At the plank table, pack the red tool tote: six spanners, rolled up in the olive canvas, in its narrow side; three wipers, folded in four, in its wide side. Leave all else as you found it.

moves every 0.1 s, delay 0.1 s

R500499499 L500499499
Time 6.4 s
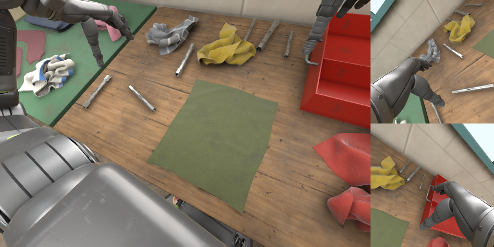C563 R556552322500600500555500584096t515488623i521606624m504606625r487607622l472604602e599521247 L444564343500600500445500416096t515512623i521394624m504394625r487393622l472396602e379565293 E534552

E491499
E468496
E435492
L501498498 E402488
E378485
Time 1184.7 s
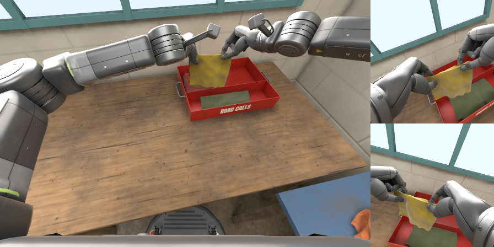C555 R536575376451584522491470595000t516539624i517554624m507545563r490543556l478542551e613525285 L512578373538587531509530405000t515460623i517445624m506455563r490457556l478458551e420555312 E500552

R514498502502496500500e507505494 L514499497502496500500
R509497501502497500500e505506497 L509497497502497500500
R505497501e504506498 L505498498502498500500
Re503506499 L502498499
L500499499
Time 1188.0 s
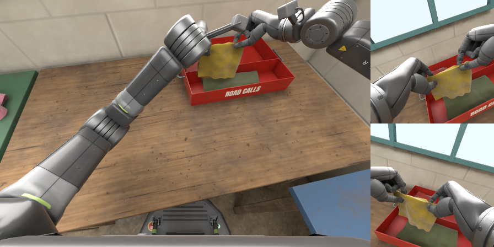C559 R542572369449583522486466593000t516539624i517554624m507545563r490543556l478542551e622554277 L519575364535586537515534407000t515460623i517445624m506455563r490457556l478458551e446591301 E500552

hold
hold
hold
hold
hold
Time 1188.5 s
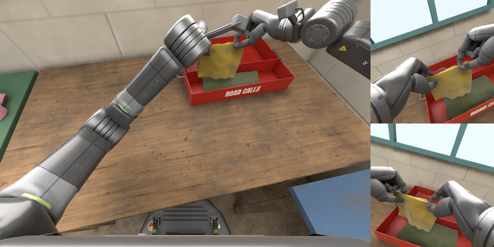C559 R542572369449583522486466593000t516539624i517554624m507545563r490543556l478542551e622554277 L519575364535586537515534407000t515460623i517445624m506455563r490457556l478458551e446591301 E500552

R499500501 L499500500
R498502503501500499500 L498502503
R497504505 L497505506
R496506508 L496507509
R496507512500501500500 L496508511500501500500
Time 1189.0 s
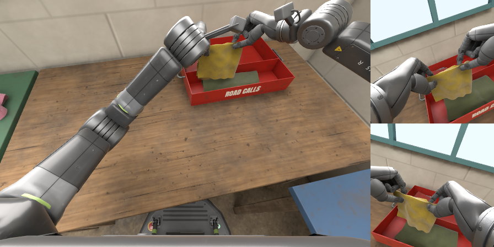C559 R542573371449583523485466593000t516539624i517554624m507545563r490543556l478542551e621554278 L518577366535586537514534407000t515460623i517445624m506455563r490457556l478458551e445592301 E500552

R496508514 L496508513
R496508515 L495508515
R496508515 L495507515
R496509514 L496508514
R496509514 L496508514
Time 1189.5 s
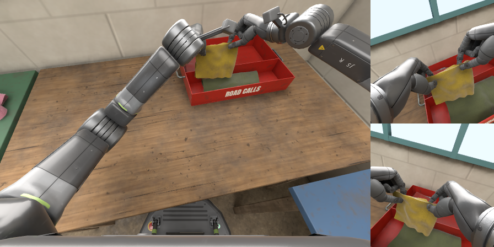C559 R540578378449583523486466593000t516539624i517554624m507545563r490543556l478542551e617556283 L516582374536586536514534407000t515460623i517445624m506455563r490457556l478458551e444592300 E500552

R496509514 L496509513499500500500
R496509514499501500500 L496509512
R496510514 L497509511499500499500
R496510514499500499500 L497510511
R496511513498500499500 L497509511498500500500
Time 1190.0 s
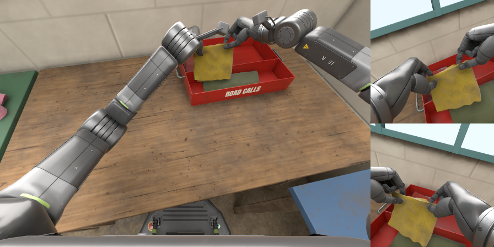C559 R539584386449583522487467594000t516539624i517554624m507545563r490543556l478542551e612559288 L515587381536587535514532406000t515460623i517445624m506455563r490457556l478458551e444592300 E500552

R497511513 L497509511
R497511513498500500500 L497508511498499500500
R496510514 L497509511498499500500
R496509514499501500500 L497508511498500501500
R496509513499502500500 L497508511498500501500
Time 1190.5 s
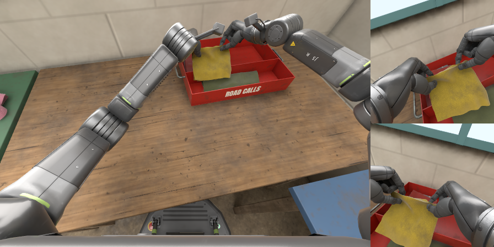C559 R537590394450584519486471595000t516539624i517554624m507545563r490543556l478542551e605561293 L514593387535588532514529405000t515460623i517445624m506455563r490457556l478458551e445591301 E500552

R496510513499502500500 L497508511498500502500e502491505
R497510513500503500500 L496507511497500502500
R497509512500504501500 L496506512497500502500
R497509512500504502500 L497506512498500502500
R497508513501504502500 L497505512498500502500
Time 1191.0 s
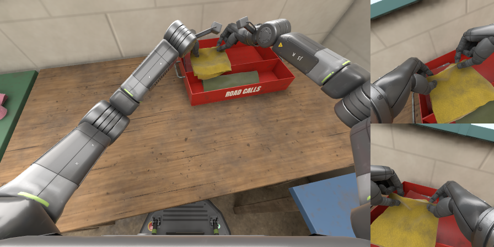C559 R536596401449584520491472596000t516539624i517554624m507545563r490543556l478542551e599563297 L513598394532591527513524404000t515460623i517445624m506455563r490457556l478458551e447587303 E500552

R496507513501504501500 L497506512498500501500
R496506513502504501500 L496505513499501501500e504487506
R496506512503504502500 L496505514499501500500e500484507
R496506512503504502500 L496503514e501485506
R497505512502504501500 L496503513500501499500e503487505
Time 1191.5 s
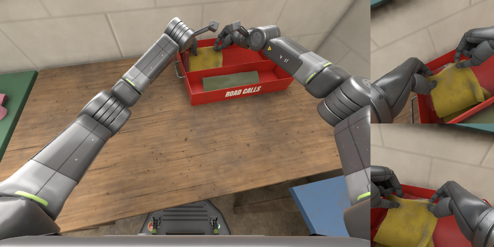C559 R535600408448581526499469595000t516539624i517554624m507545563r490543556l478542551e592566300 L512601401531592524511522403000t515460623i517445624m506455563r490457556l478458551e449581306 E500552

R496503513503504501500 L497503513500501499500e504486504
R496503512503504501500 L496502513500501498500e506485504
R496503512502503501500 L496502512e508487504
R497501512502502501500 L496501512500501499500e509486504
R497502510502502500500 L496502510e510487503
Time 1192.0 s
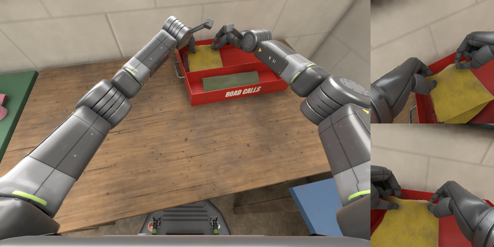C559 R534603416448579532505466594000t516539624i517554624m507545563r490543556l478542551e584568303 L511603408533592523510521403000t515460623i517445624m506455563r490457556l478458551e451574308 E500552

R497501508502502500500 L496500509501501499500e509488503
R497500505 L498499505e507490502
R498500502501501500500 L498499503e506492502
R499499500
hold
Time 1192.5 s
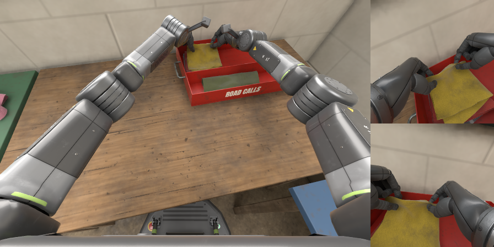C559 R533604420449578535507464593000t516539623i517554624m507545563r490543556l478542551e577569305 L510604412534591523509521403000t515460623i517445624m506455563r490457556l478458551e455569309 E500552

hold
hold
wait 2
R499497497 L498498498
hold
R500497498500500500500
